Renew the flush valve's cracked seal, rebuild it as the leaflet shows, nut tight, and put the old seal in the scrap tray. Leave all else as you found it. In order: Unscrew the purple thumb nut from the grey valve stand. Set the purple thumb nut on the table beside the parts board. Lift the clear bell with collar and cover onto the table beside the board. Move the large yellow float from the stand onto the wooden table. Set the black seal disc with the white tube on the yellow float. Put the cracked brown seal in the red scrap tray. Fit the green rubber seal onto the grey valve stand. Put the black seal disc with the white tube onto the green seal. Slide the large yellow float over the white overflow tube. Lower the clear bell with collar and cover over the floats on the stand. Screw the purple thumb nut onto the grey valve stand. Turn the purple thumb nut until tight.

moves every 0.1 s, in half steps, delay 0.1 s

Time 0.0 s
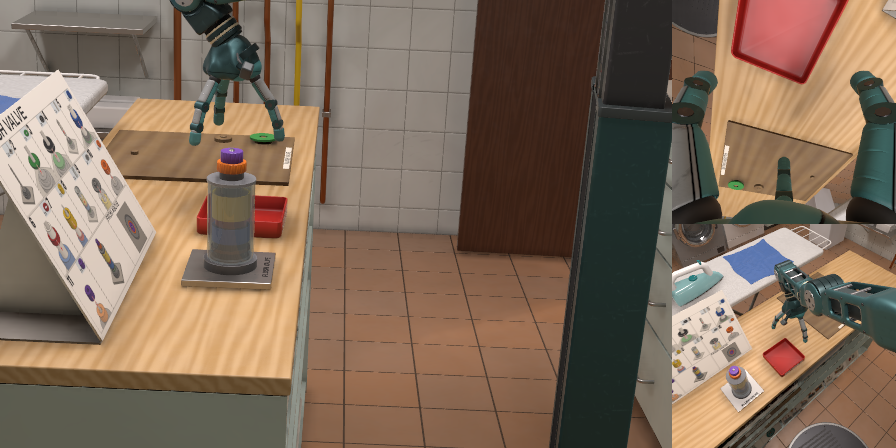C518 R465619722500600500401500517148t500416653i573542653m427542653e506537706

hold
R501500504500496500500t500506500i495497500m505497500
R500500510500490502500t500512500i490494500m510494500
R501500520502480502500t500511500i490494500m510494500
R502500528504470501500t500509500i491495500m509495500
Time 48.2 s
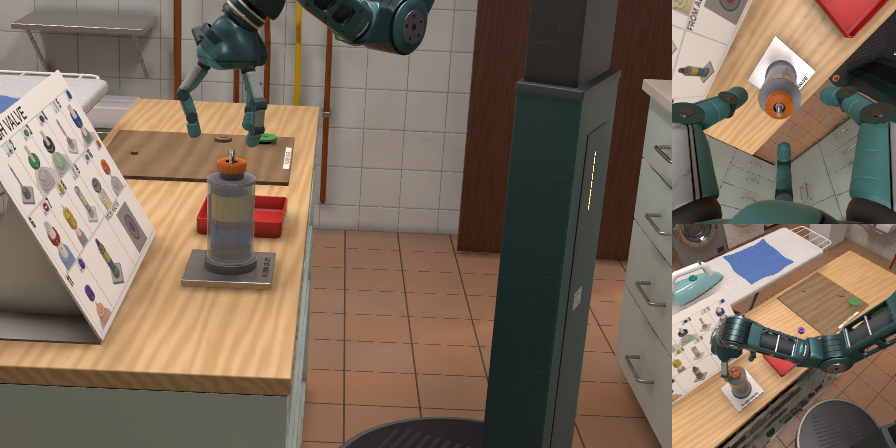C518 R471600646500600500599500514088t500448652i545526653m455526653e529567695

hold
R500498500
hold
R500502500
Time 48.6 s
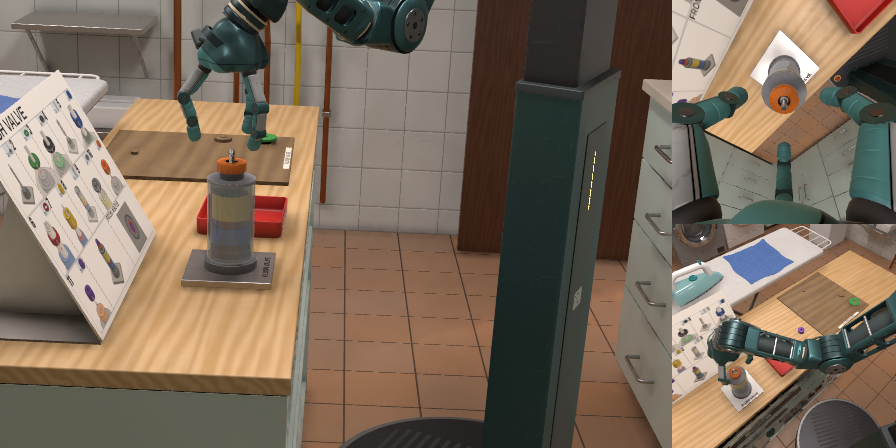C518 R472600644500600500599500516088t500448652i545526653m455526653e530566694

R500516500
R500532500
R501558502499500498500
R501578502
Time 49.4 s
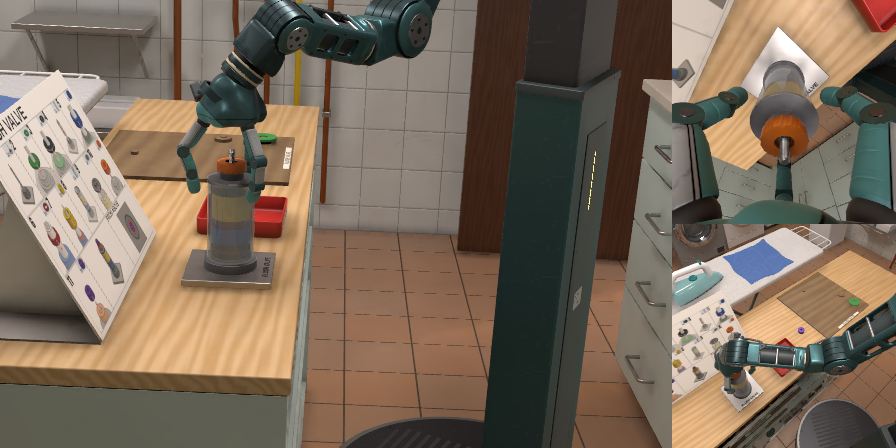C518 R472621644501600500599499516088t500448652i545526653m455526653e532568697

R500518500
R501506502
hold
hold
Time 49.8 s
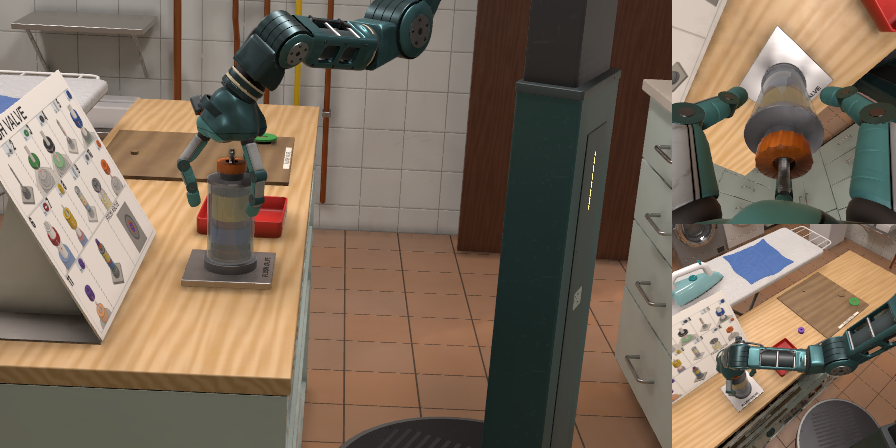C518 R472625644500600499599500516088t500448652i545526653m455526653e532569697

Rt500503500i498499500m502499500
Rt500508500i493496500m507496500
Rt500512500i490494500m510494500
Rt500512500i490494500m510494500
Rt500512500i489494500m511494500
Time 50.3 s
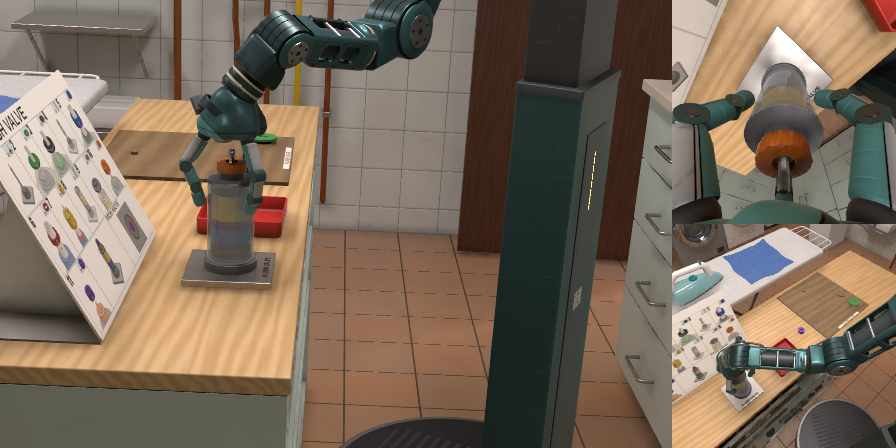C518 R472625644500600499599500516070t500457653i538522653m462522653e532569697

Rt500501499i498499499m502499499
Rt500505498i492496497m508495497
Rt500510497i486492495m515492495
R500496500t500513497i483490495m517490495
R500482500
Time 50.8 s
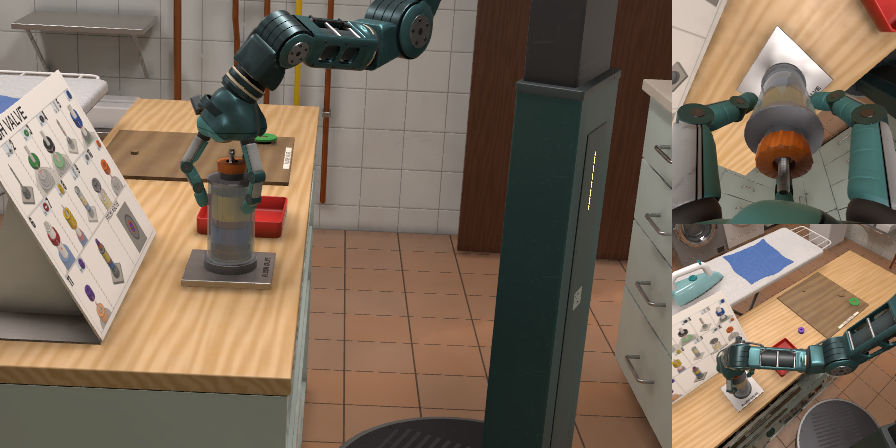C518 R472625644500600500599500516065t500460652i535520652m465520652e532569697

R500464500
R500442500
R500426500
R500418500
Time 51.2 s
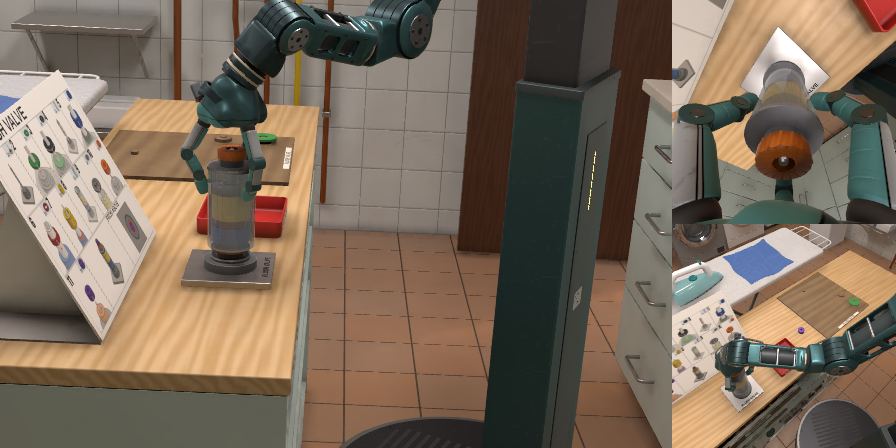C518 R472618644500600499599500516064t500460652i535520652m465520652e532569697

R500418500
R500418500
R500418500
R500420500
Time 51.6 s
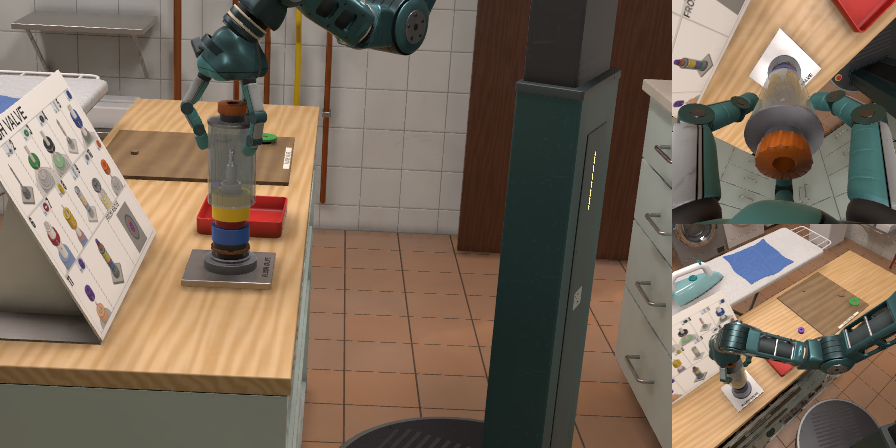C518 R472601644500600499599500516064t500460652i535520652m465520652e530566694

R500418500
R500422500
R499430505
R494450529503506501500
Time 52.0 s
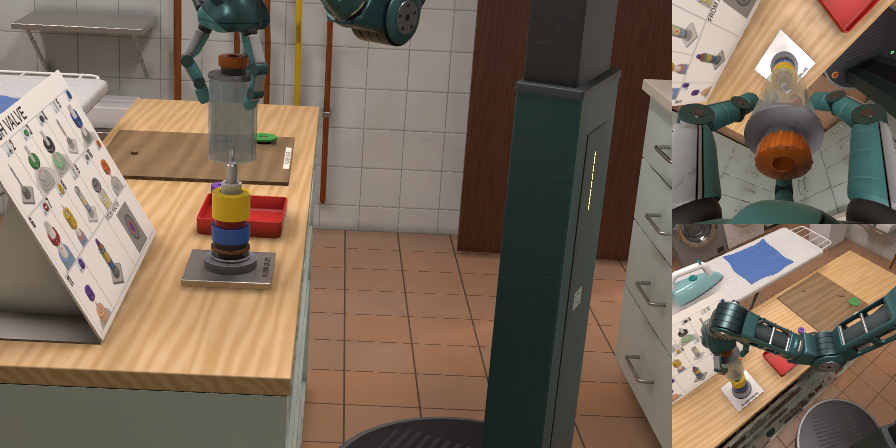C518 R472585644500600499599500516064t500460652i535520652m465520652e526562690

R488474558502514499500
R482502587500522500500
R478518604500526500500
R478528611500528500500
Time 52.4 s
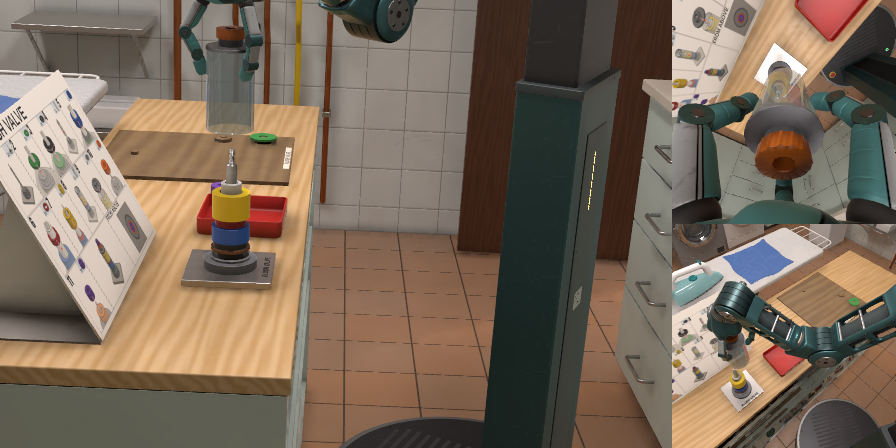C518 R469579655500600500600500507064t500460652i535520652m465520652e523562693

R478532611502528499500
R478534608502526499500
R477534607502526499500
R479534606500528500500
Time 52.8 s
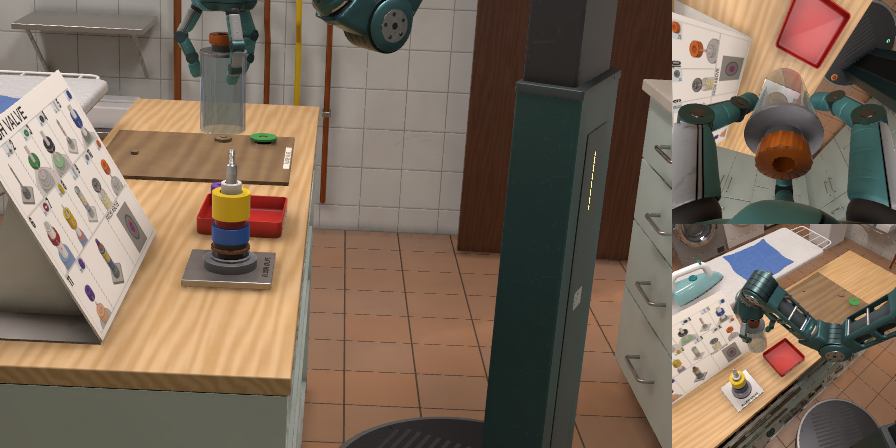C518 R465585678500600500599500487064t500460652i535520652m465520652e524568705

R478534608501528502500
R478536608501526502500
R478536608503526501500
R478536608502528499500
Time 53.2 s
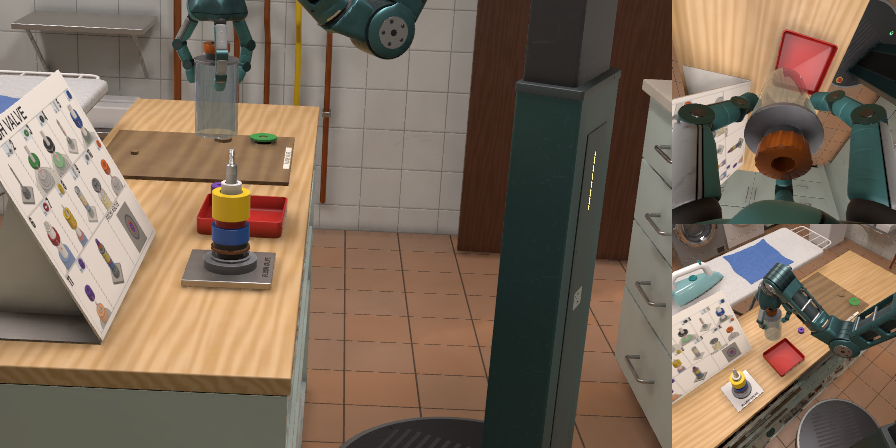C518 R460592700500600499595500468064t500460652i535520652m465520652e527572716

R477534607500528500500
R479534606501526502500
R480534607501526502500
R478534608501528502500
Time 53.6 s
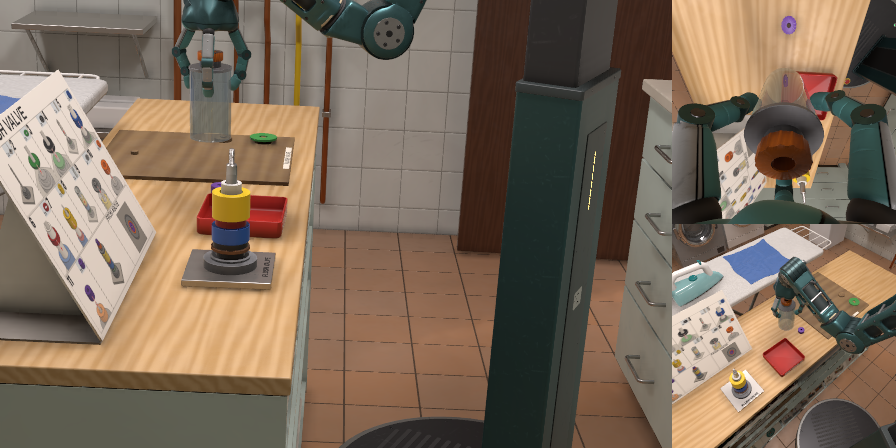C518 R455600722500600499587499450064t500460652i535520652m465520652e528574724

R476534609503528501500
R477534607503526501500
R477534607501526502500
R479538606500526500500
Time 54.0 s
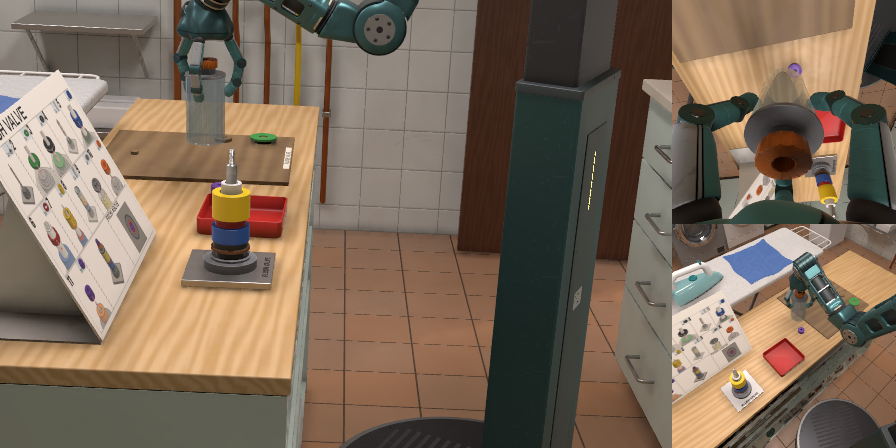C518 R451608745500600500575500434064t500460652i535520652m465520652e526573731

R478542604500526500500
R480548596503524501500
R481554581503520501500
R487558549501514502500
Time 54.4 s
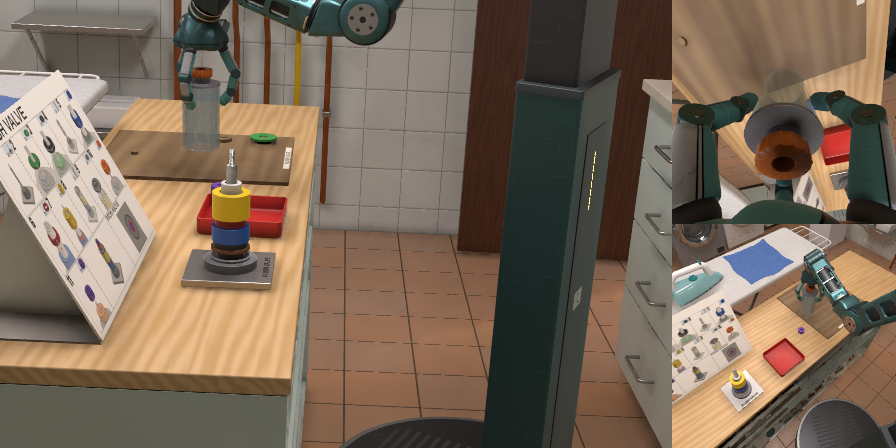C518 R447617766501600499562499421064t500460652i535520652m465520652e521570739

R495554519
R499540503
R501524497
R499510498
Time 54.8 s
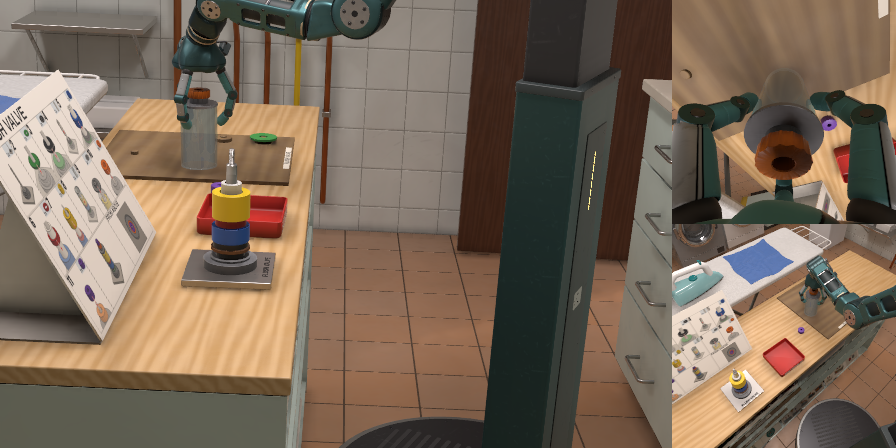C518 R445628773500600499557499418064t500460652i535520652m465520652e519569742

hold
hold
hold
Rt500506498i492495498m508495498
Rt500501500i499500500m501500500
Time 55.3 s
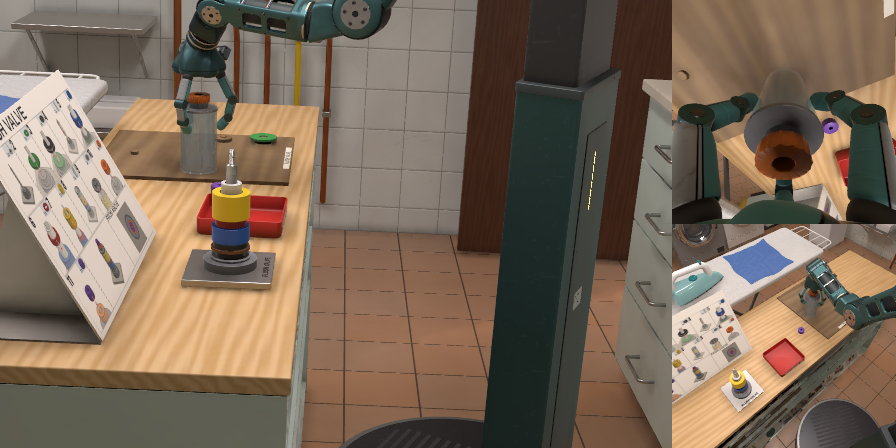C518 R445629773500600500557500418064t500460652i535520652m465520652e519569742

Rt500499500i501500500m499500500
R500500500t500499500i501501500m499501500
Rt500498500i501501500m498501500
Rt500497500i502501500m498501500
Rt500492500i507504500m493504500
Rt500491500i508505500m492504500
